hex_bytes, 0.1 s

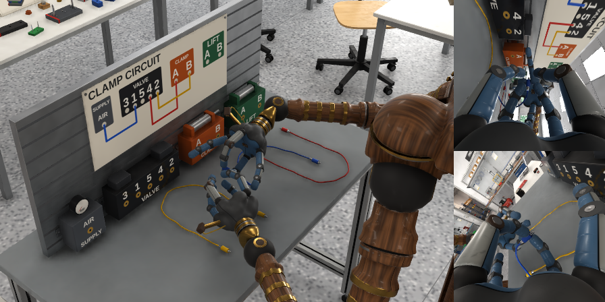R -8 1153 1416, -60 26 -76, 16 96 21, 8, tips 0 -13 162, 116 0 177, 1 14 162, -116 0 177. L -17 1154 1358, -37 -4 93, -69 -65 -31, 30, tips 0 25 179, 25 0 179, 0 -25 179, -25 0 179. Base. Camera 1286, 0 61 79, 100 0 0

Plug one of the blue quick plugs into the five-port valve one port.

800800800800800800FFF8008008008008008008008008008008008007DC7C481F800800800D8F800800800800800800800800800800800800800800800
